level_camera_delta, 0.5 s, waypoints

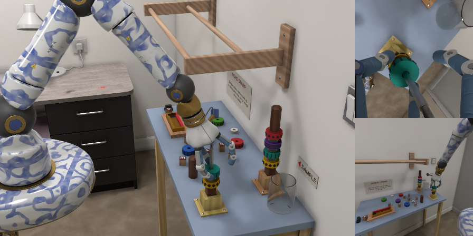R 98 656 972, 39 92 -2, 43 -20 -88, 66, tips 0 -41 147, 35 20 147, -36 21 147. Base. Camera 799, -1 46 89, 100 1 0

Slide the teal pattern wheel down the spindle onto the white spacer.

R501504499500500500487t500509500i492495500m507495500 B500500500
